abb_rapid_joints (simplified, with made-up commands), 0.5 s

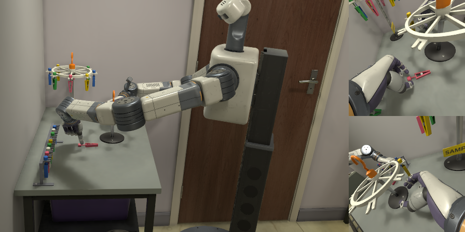R joints 42 35 -51 74 121 -52 -5, 567 -68 72, -43 80 -41, 88 47 -1, 44, tips 15 17 124, 24 76 125, 7 76 126, -10 40 66, -21 39 60. L joints 72 38 -86 66 115 -53 -38, 627 165 38, -21 -15 -97, -57 82 -1, 14, tips 15 -27 124, 15 -68 126, 6 -43 74, -10 -41 66, -22 -39 60. Torso joints 683. Base. Camera -23 1523 748, 17 -92 -36, -97 -22 10
T_ROB_R: MoveAbsJ [42.0,35.4,-51.2,74.2,121.1,-52.2,-5.0], v10, fine, tool0;
T_ROB_R: g_MoveTo 43.7;
T_ROB_R: Set_thumb [15.2,17.3,124.2];
T_ROB_R: Set_index [23.9,76.1,125.2];
T_ROB_R: Set_middle [6.8,75.9,125.5];
T_ROB_R: Set_ring [-9.7,39.8,65.8];
T_ROB_R: Set_little [-21.4,38.8,59.7];
T_ROB_L: MoveAbsJ [71.7,38.1,-86.3,65.7,115.1,-52.6,-37.8], v10, fine, tool0;
T_ROB_L: g_MoveTo 13.7;
T_ROB_L: Set_thumb [14.9,-26.9,124.5];
T_ROB_L: Set_index [14.8,-67.8,126.0];
T_ROB_L: Set_middle [6.3,-43.4,74.2];
T_ROB_L: Set_ring [-9.7,-40.6,66.3];
T_ROB_L: Set_little [-21.7,-39.3,60.0];
Set_torso [683.3];
Set_base [0.0,0.0,0.0];

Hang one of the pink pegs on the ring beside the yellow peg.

T_ROB_R: g_MoveTo 43.3;
T_ROB_R: Set_thumb [15.3,17.1,124.2];
T_ROB_R: Set_index [23.2,75.9,125.2];
T_ROB_R: Set_middle [6.8,76.6,125.5];
T_ROB_R: Set_ring [-9.8,40.3,65.9];
T_ROB_R: Set_little [-21.2,38.8,59.8];
T_ROB_L: MoveAbsJ [69.7,34.8,-85.1,60.5,114.4,-54.0,-46.2], v50, fine, tool0;
T_ROB_L: g_MoveTo 14.2;
T_ROB_L: Set_thumb [14.8,-26.2,124.3];
T_ROB_L: Set_index [14.8,-67.5,126.0];
T_ROB_L: Set_middle [5.8,-43.6,74.3];
T_ROB_L: Set_ring [-9.7,-40.6,66.6];
T_ROB_L: Set_little [-21.5,-39.3,60.1];
Set_base [0.0,-0.1,0.0];
